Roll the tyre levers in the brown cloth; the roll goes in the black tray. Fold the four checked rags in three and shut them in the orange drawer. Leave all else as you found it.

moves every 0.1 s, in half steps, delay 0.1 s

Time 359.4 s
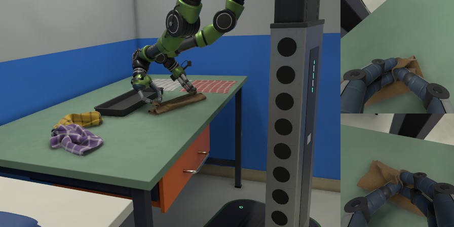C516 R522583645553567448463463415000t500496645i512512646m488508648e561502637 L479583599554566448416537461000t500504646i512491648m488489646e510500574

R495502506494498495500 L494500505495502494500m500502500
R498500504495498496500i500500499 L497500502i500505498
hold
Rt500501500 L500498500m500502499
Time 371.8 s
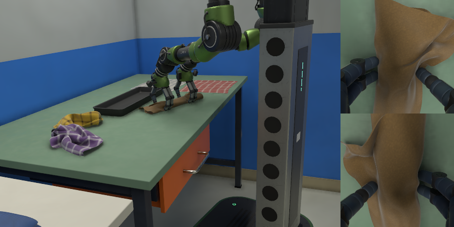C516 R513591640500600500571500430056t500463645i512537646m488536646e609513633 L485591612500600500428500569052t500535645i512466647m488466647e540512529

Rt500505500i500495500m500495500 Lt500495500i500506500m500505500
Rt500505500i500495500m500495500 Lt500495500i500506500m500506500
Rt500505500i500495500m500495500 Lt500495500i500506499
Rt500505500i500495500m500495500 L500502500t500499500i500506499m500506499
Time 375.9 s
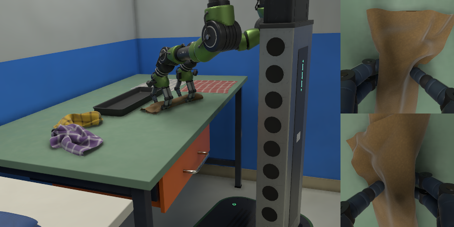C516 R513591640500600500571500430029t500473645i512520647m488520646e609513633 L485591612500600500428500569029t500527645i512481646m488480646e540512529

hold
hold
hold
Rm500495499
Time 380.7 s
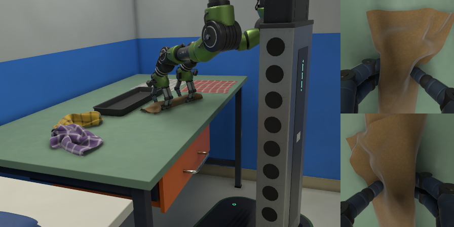C516 R513591640500600500571500430030t500472645i512519647m488520647e609513633 L485590612500600500428500569030t500527645i512480647m488480647e540512529

hold
hold
hold
hold
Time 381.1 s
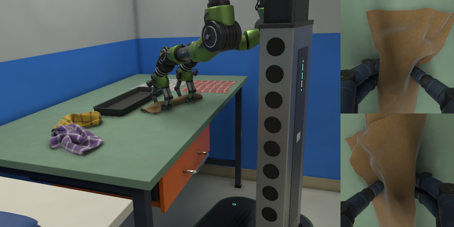C516 R513591640500600500571500430030t500472645i512520647m488520647e609513633 L485590612500600500428500569031t500528645i512480647m488479647e540512529

hold
hold
hold
hold
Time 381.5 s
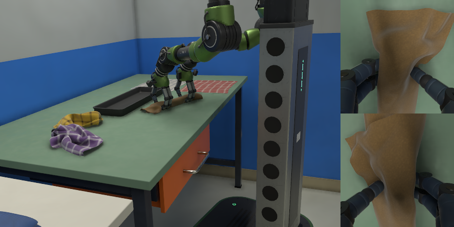C516 R513591640500600500571500430030t500472645i512520647m488519647e609513633 L485590612500600500428500569031t500527645i512480647m488479647e540512529

hold
hold
hold
Rt500506499 Li500505499
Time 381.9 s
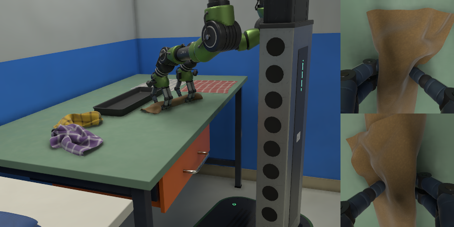C516 R513591640500600500571500430027t500474645i512518646m488518647e609513633 L485591612500600500428500569027t500526645i512482646m488481647e540512529

hold
Rt500506499
hold
hold
hold
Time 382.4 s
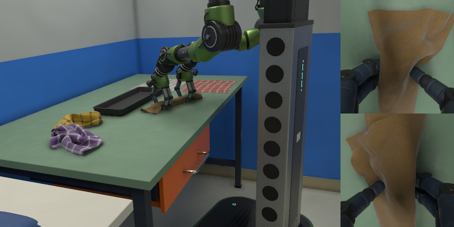C516 R513591640500600500571500430028t500473645i512519647m488519647e609513633 L485590612500600500428500569029t500527645i512481647m488480647e540512529

hold
hold
hold
hold
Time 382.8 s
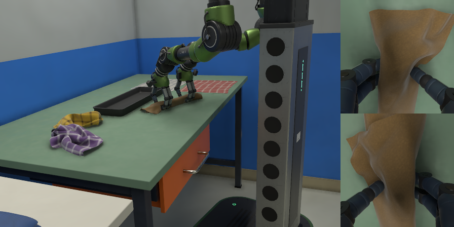C516 R513591640500600500571500430030t500473645i512519647m488520647e609513633 L485590612500600500428500569030t500527645i512480647m488480647e540512529

hold
hold
hold
hold
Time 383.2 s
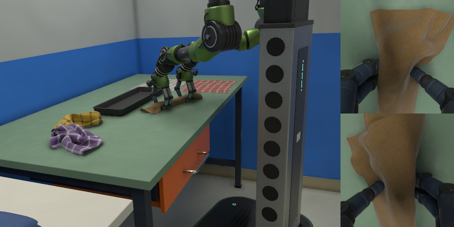C516 R513591640500600500571500430029t500473645i512519647m488519647e609513633 L485590612500600500428500569030t500527645i512480647m488480647e540512529

hold
hold
hold
hold
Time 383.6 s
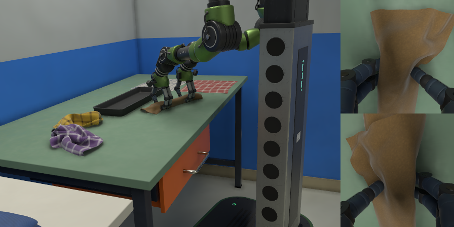C516 R513591640500600500571500430030t500472646i512520647m488520647e609513633 L485590612500600500428500569031t500528645i512480647m488479647e540512529

hold
hold
Rm500495498 Lt500494499
Lt500495499
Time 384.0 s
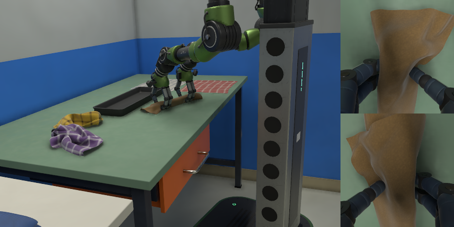C516 R513591640500600500571500430027t500474645i512519647m488518647e609513633 L485591612500600500428500569027t500526645i512482647m488481647e540512529

hold
Rm500495499
hold
hold
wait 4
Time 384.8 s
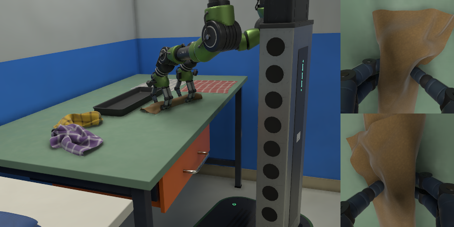C516 R513591640500600500571500430030t500473645i512520647m488520647e609513633 L485590612500600500428500569030t500527645i512481647m488480647e540512529

hold
hold
hold
hold
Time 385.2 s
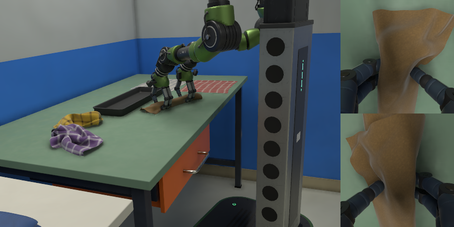C516 R513591640500600500571500430029t500473645i512519647m488519647e609513633 L485590612500600500428500569030t500527645i512481647m488480647e540512529

hold
hold
hold
Rt500506499i500495499 Lm500504499
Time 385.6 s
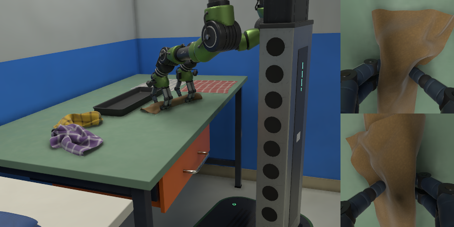C516 R513591640500600500571500430025t500475645i512518646m488517647e609513633 L485591612500600500428500569026t500525645i512483646m488482647e540512529

Rt500507498m500495498 Lm500504499
Rt500508498i500493498m500494498
Rt500509498m500493498
Lt500495499
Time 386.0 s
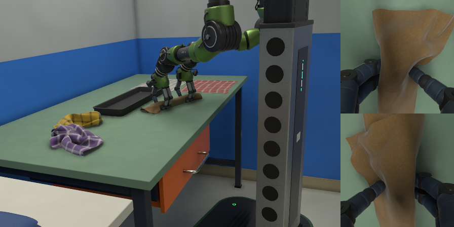C516 R513591640500600500571500430027t500474645i512518647m488518647e609513633 L485591612500600500428500569026t500525645i512483646m488482647e540512529

Rt500506499i500495499m500495499
hold
hold
hold
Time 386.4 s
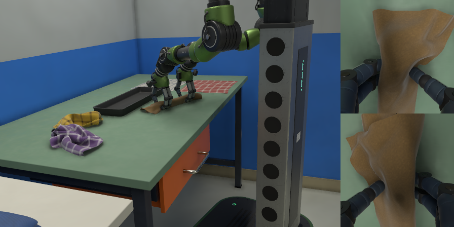C516 R513591640500600500571500430029t500473646i512519647m488519647e609513633 L485591612500600500428500569027t500526645i512482647m488481647e540512529

hold
hold
hold
hold
Rt500507498i500494498m500494498
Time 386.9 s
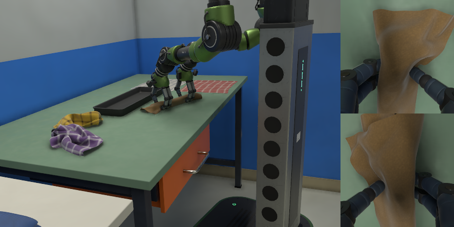C516 R513591640500600500571500430028t500474645i512519647m488519647e609513633 L485591612500600500428500569028t500526645i512482647m488480647e540512529

Rt500506498m500495498
Ri500494498
hold
hold
hold
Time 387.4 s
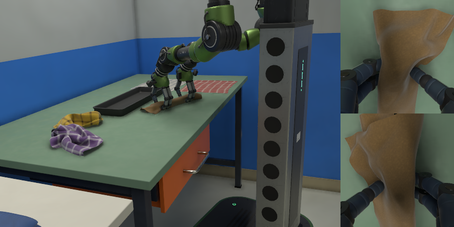C516 R513591640500600500571500430030t500473645i512519647m488520647e609513633 L485590612500600500428500569029t500527645i512481647m488480647e540512529

hold
Rt500507499m500495499
Ri500494499m500495499 L502500499
Rt500507499m500494499
